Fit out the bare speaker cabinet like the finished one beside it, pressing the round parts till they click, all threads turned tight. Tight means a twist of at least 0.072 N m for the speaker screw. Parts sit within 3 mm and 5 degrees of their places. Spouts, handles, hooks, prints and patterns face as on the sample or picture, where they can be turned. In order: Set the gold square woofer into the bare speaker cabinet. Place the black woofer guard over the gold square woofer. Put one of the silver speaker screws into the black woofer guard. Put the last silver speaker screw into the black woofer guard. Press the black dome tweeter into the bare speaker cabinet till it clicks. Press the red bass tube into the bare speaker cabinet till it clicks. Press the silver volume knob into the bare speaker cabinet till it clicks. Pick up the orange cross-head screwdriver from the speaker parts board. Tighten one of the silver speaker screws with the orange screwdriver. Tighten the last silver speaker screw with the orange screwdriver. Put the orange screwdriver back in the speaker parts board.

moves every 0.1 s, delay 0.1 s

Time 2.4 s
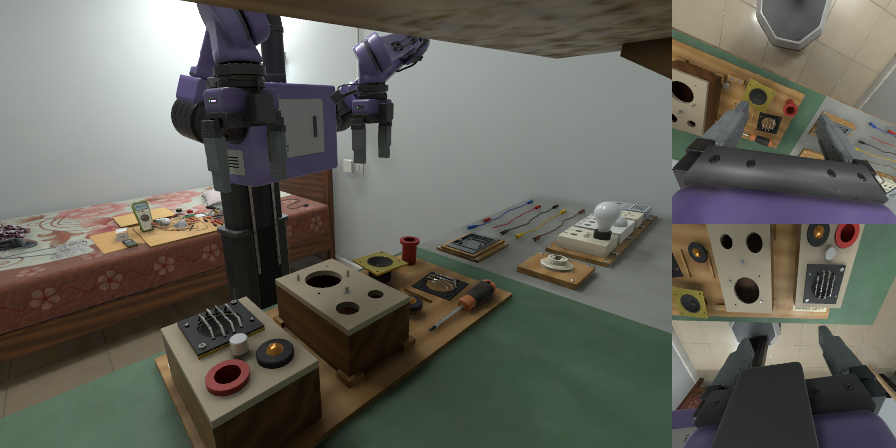C518 R472520378500600500438500422094e456429452 L525524453500600500562500578094e560451527

hold
B500500496
B500500486
B500500471
R498500499 L499500499 B500500457
B500500445
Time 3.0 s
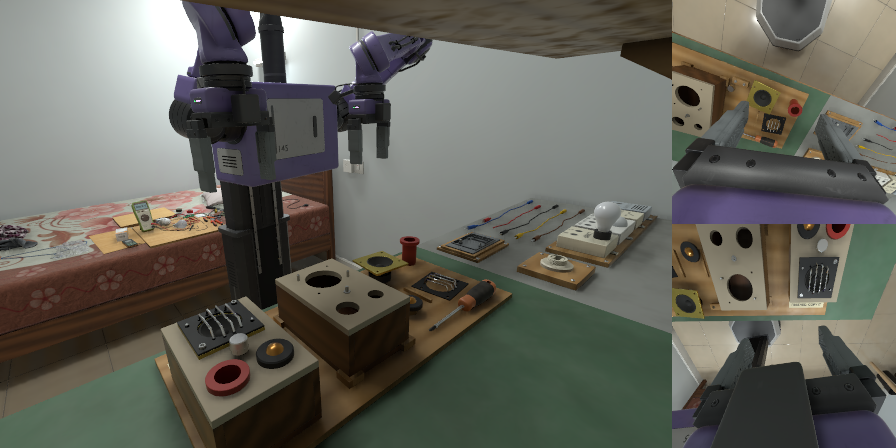C518 R466520378500600500434500425094e454429452 L522524450500600500566500575094e560451524

B500500435
L499500499 B500500428
R499500501 B500500424
B500500423
B500500425
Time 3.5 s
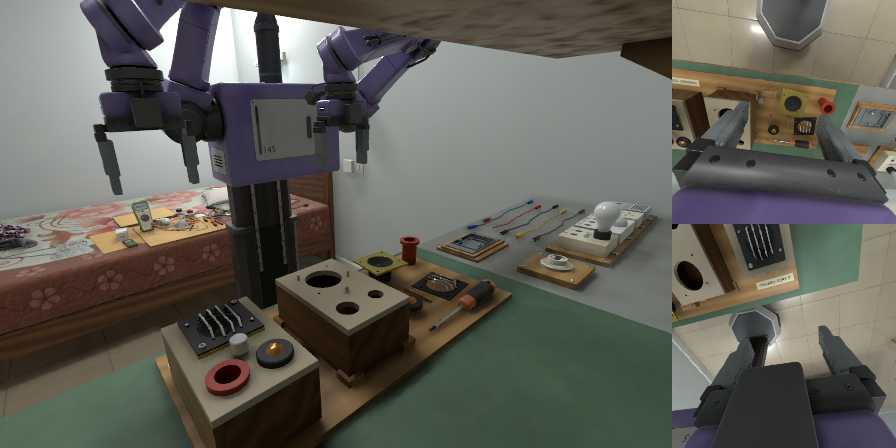C518 R429520380500600500416500446094e438429455 L503524433500600500584500554094e560451492

B500500429
B500500437
B500500447
B500500459
L501499501 B500500472
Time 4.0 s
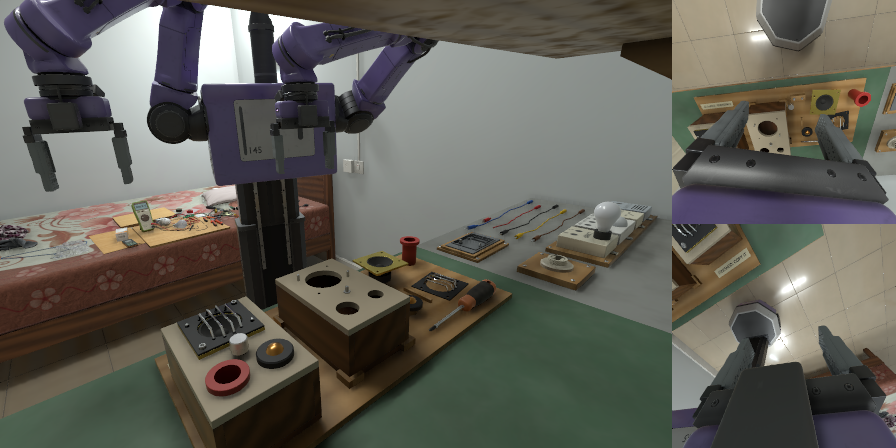C518 R403520387500600500407500464094e428429459 L487524425500600500593500536094e555451473

R502500500 B500500487
R502500499 L502500501
hold
hold
L500500500
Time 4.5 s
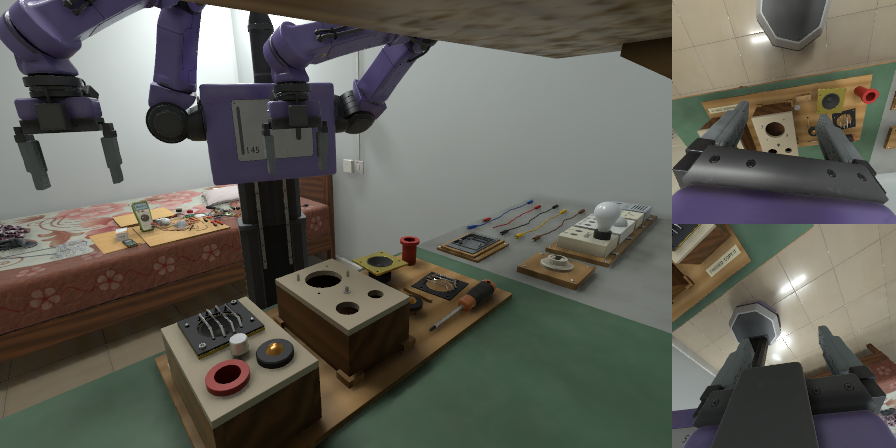C518 R399520389500600500405500468094e426429460 L484524424500600500595500532094e554451468

hold
hold
hold
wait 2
R501502500501500500500
R504505501503501501500e496499495
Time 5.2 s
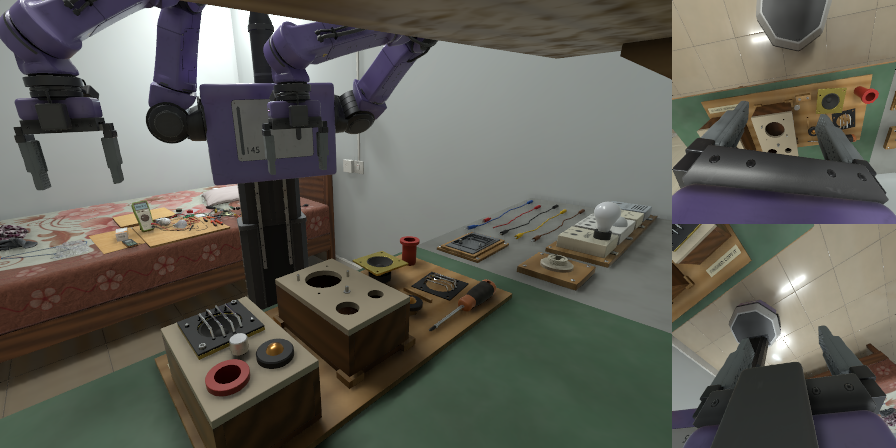C518 R400520389500600500405500467094e426429460 L484524424500600500595500533094e554451468

R509509502506503501500e491499490
R514512502509504502500e486498484
R517515502512506503500e482499478
R521517501513507504500e478500473
R524519500513508506500e474502469
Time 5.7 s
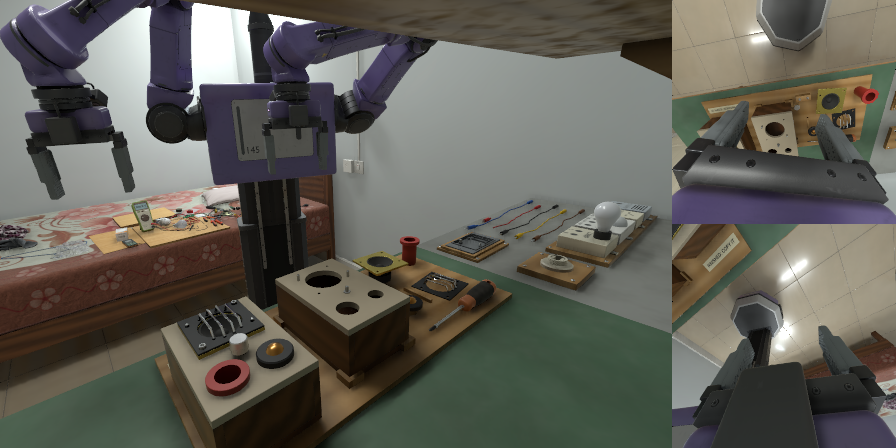C518 R405526390497599514404501474094e420429453 L484524424500600500595500533094e554451468

R527517498512509507500e470504467
R530515495509510508500e466507465
R531511491506511508500e463510464
R532507485502513508500e461514463
R531503479498516507500e460517464
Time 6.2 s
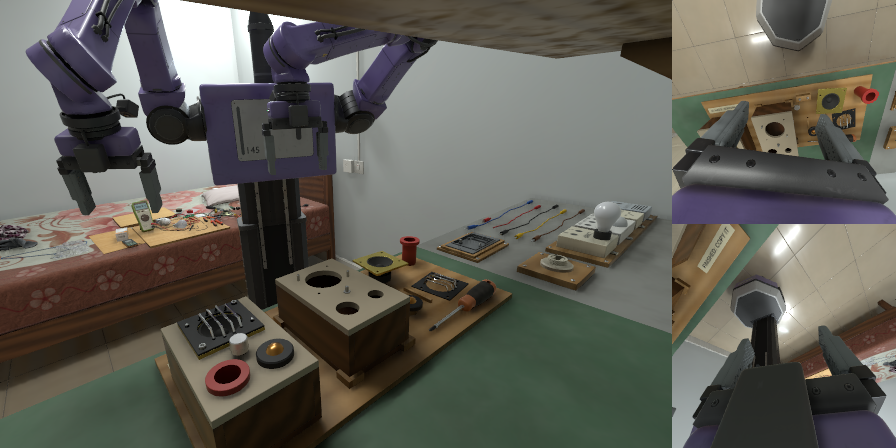C518 R417532387490596528401493488094e406432439 L484524424500600500595500533094e554451468

R530498474493520506500e459520466
R527493469490523504500e459522469
R522488465488525502500e460524472
R516484462486527500500e462525476
R510482461486529499500e464526480
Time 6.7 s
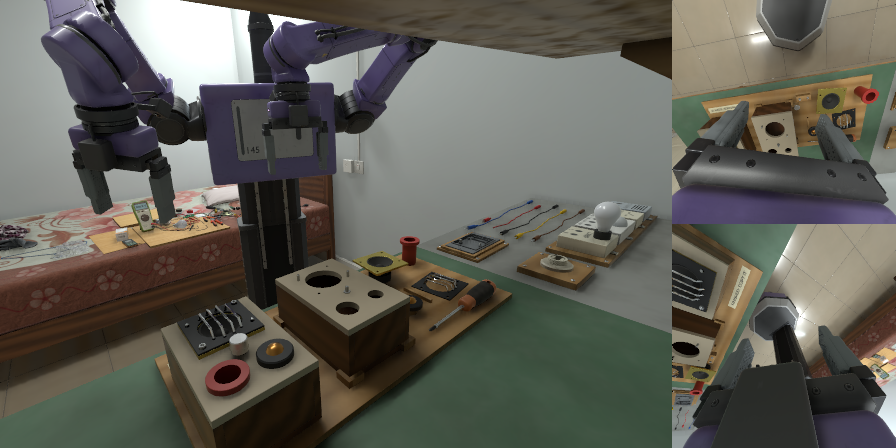C518 R427529375490597520402487517094e392439428 L484524424500600500595500533094e554451468

R505481461486529498500e467525484
R500481464488528497500e471523487
R496483468489526496500e475519491
R493486474492522497500e480516494
R493489481494517497500e485512496
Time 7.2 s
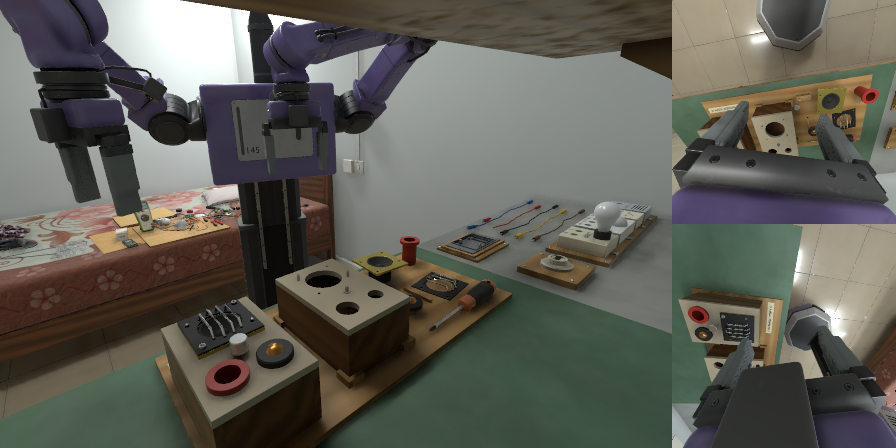C518 R427521358499600504419497558094e377450421 L484524424500600500595500533094e554451468

R495493488496511498500e491508497
R498496494
hold
hold
hold
hold
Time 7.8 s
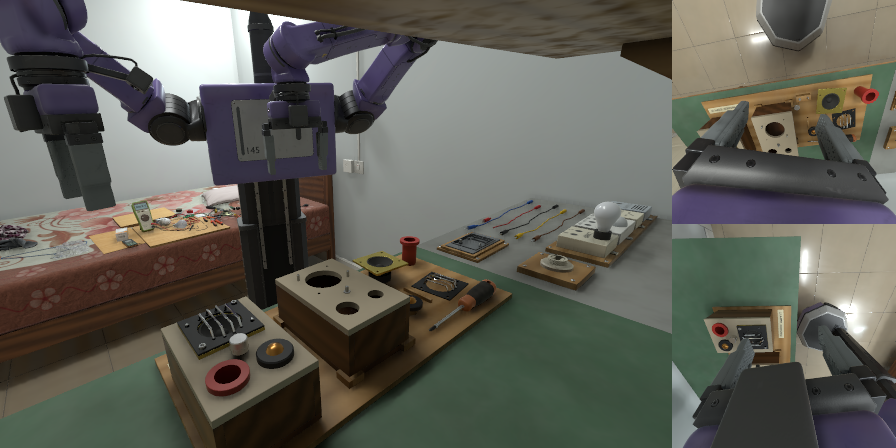C518 R426519355500600500425500566094e375452421 L484524424500600500595500533094e554451468

L501500496498499500500
L502501491495497500500
L503502483492495501500
L504503475488493501500
L505502466484492502500e506505499
L506501459480490504500e508507500
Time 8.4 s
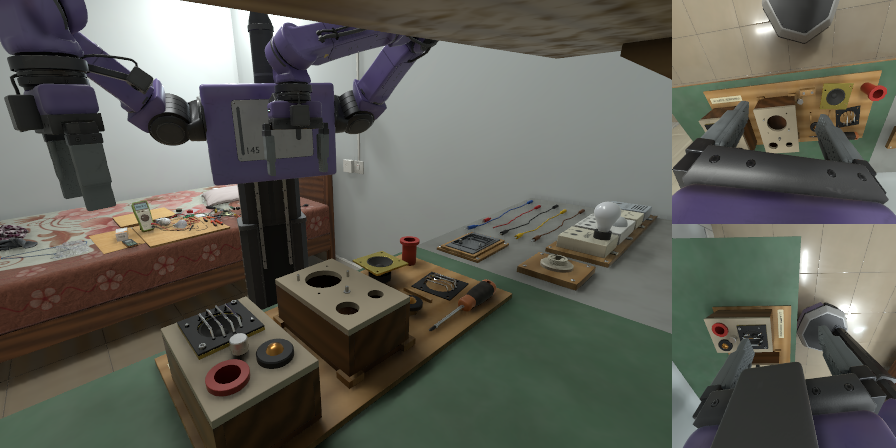C518 R426519355500600500425500566094e375452421 L485524417499600490592504538094e554451468

L505498453476489506500e510508500
L504495449473489509500
L503490446471489511500
L500485445470490515500
L496480447469492518500
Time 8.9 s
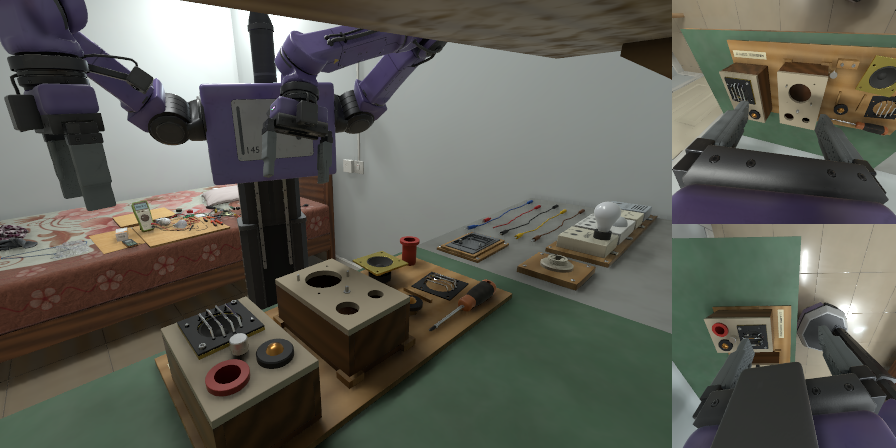C518 R426519355500600500425500566094e375452421 L486523399493591460585527546094e558454468

L492476451469495521500e513512503
L487473458471499524500e513512504
L482471467473504527500e514512504
L477472479477509528500e515514504
L473477493482514528500e516515505
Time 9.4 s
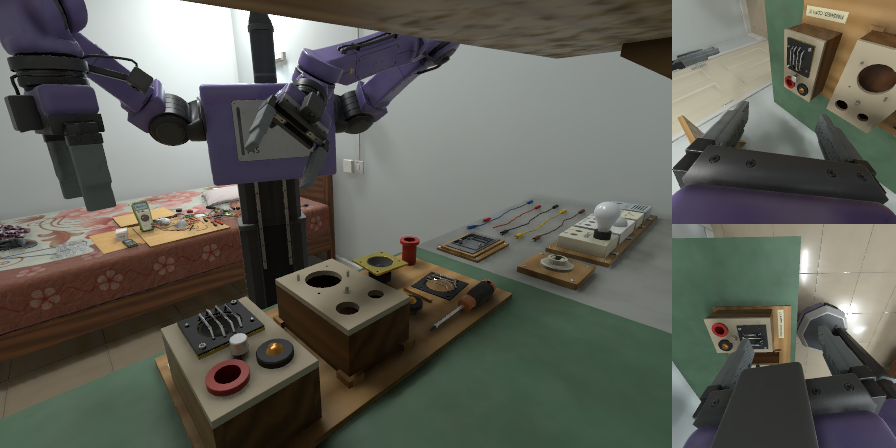C518 R426519355500600500425500566094e375452421 L481512378468558425564572528094e564460468

L471484507488519527500e516517505
L470493520494524524500e516517506
L472505533501527519500e516518506
L476518544508529514500
L483530552514529507500e515518507
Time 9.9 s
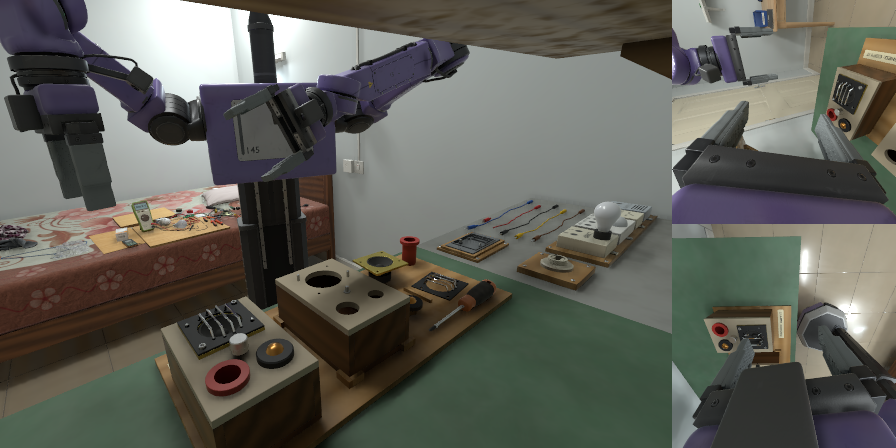C518 R426519355500600500425500566094e375452421 L470507382435533432540592506094e569465470

L492542558518528501500e513517507
L503555561522525493500e513515509
L515565561526522487500e512516508
L526569557527517481500e512517508
L538571553526512475500e510514508
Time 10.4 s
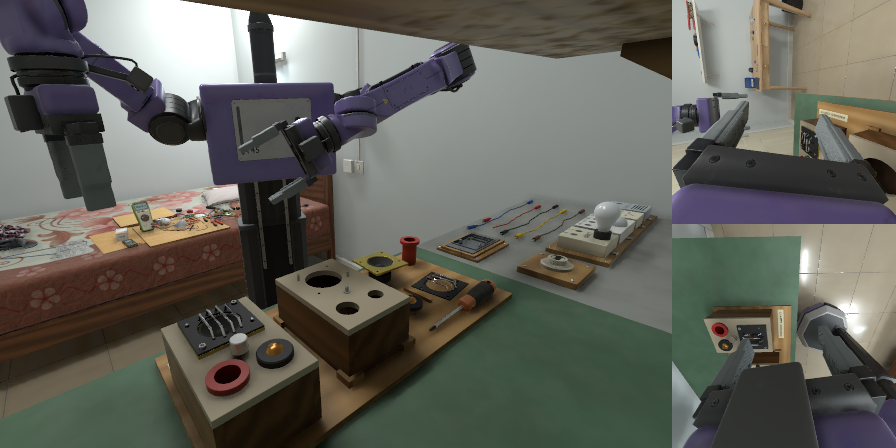C518 R426519355500600500425500566094e375452421 L469528408416548475546587516094e576474474

L548571547524507471500e509514508
L556568540522503468500e508512507
L561562532519499467500e507512506
L564555526515496466500e506510506
L565547519511493467500e506509507
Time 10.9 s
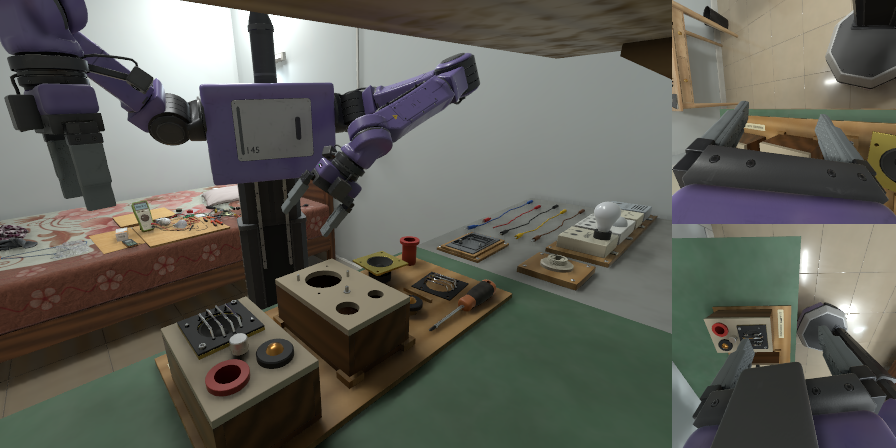C518 R426519355500600500425500566094e375452421 L488553423440580499575557533094e579479477

L563539514507492468500e505508506
L559531510505491471500e505507506
L553524506502491474500e504506505
L546518503501491477500e503506503
L539513501499492481500e502504503
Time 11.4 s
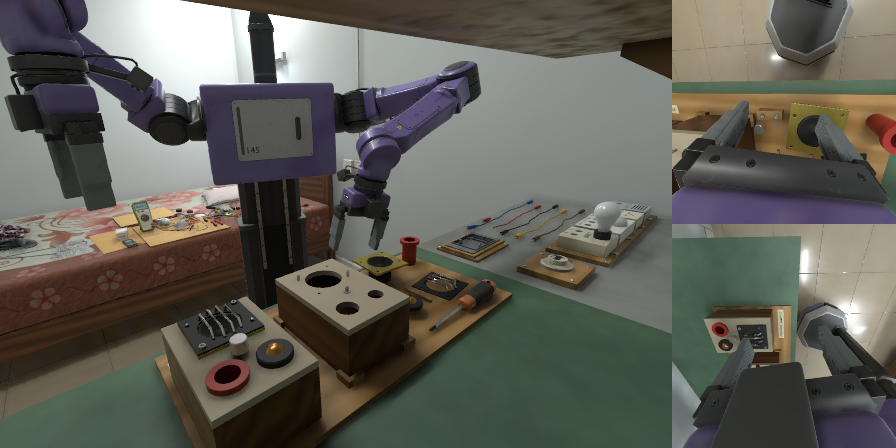C518 R426519355500600500425500566094e375452421 L516570429482598503587515547094e582483480

L530509501499494485500e501503501
L521505500499496490500e501502502
L512502500499498494500
R500500500 L506501500
hold
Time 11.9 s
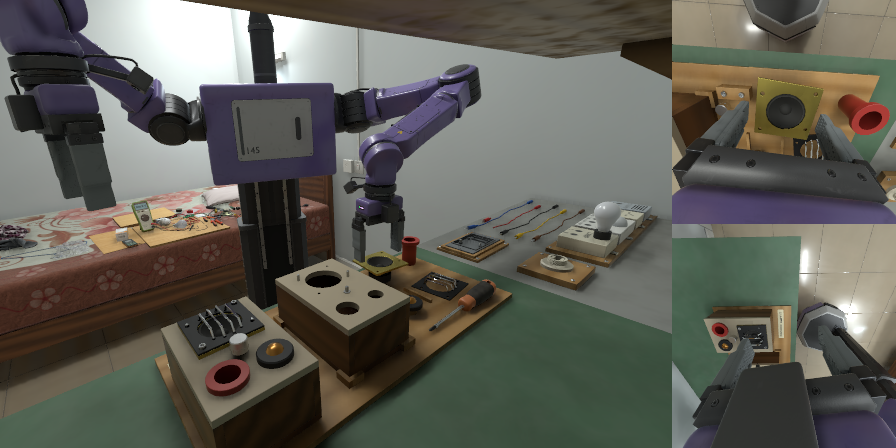C518 R426519355500600500425500566094e375453421 L526573428499600500585501553094e583484481

hold
hold
L500506500
L500512500
L500515500
L500513500
